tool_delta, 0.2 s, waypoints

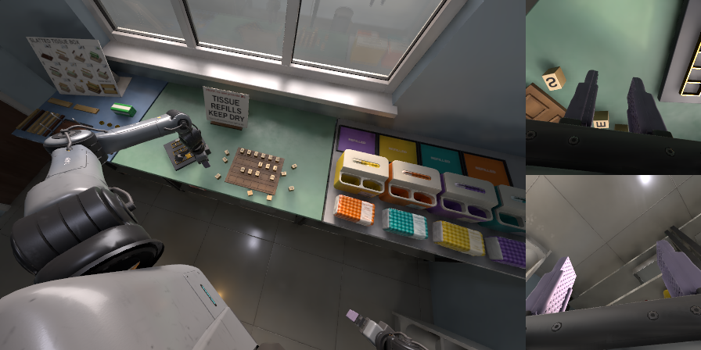R 346 765 -236, 0 100 0, -71 0 71, 94. L -291 789 424, -1 100 0, -43 0 90, 36. Base. Head 45 66. Camera 1652, 0 91 41, 100 0 0

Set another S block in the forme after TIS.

R500500499 L485456500500499578500 B500500500 E500500
